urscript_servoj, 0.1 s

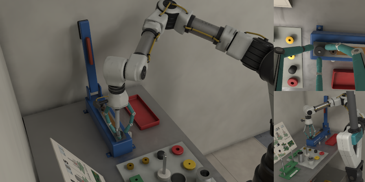R joints 124 50 -121 104 105 -77 165, 608 -279 99, 0 0 -100, -45 -89 0, 34, tips 0 -23 199, 20 12 200, -21 12 200. Torso joints 264. Base. Camera 916 564 918, -34 -75 -57, -91 42 -1
servoj([2.1579, 0.8732, -2.1048, 1.8203, 1.8332, -1.3441, 2.8720])
rq_move(206)
set_thumb([0.000, -0.023, 0.199])
set_index([0.020, 0.012, 0.200])
set_middle([-0.021, 0.012, 0.200])
set_torso([0.264])
set_base([0.000, 0.000, 0.0000])

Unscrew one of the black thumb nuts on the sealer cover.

servoj([2.1579, 0.8727, -2.1050, 1.8191, 1.8334, -1.3448, 2.8703])
rq_move(215)
set_thumb([0.000, -0.019, 0.200])
set_index([0.015, 0.009, 0.200])
set_middle([-0.016, 0.009, 0.200])
set_base([0.000, 0.000, 0.0001])
